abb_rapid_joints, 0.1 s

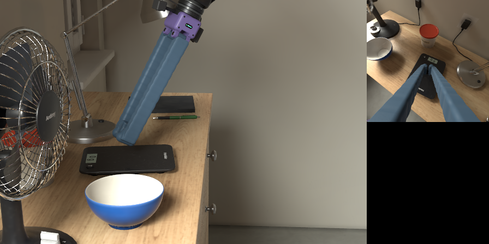R joints 61 46 95 53 25 90, 585 -722 81, 47 -17 -87, -32 -95 1, 5. Torso joints 217. Camera 1370 399 539, -62 -72 -30, -76 65 -1
MoveAbsJ [61.1,46.4,95.0,53.5,24.6,90.4], vmax, fine, tool0;
g_MoveTo 5.4;
Set_torso [217.1];

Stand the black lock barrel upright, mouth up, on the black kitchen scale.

MoveAbsJ [62.8,46.2,98.6,70.4,24.9,72.4], vmax, fine, tool0;
g_MoveTo 4.2;
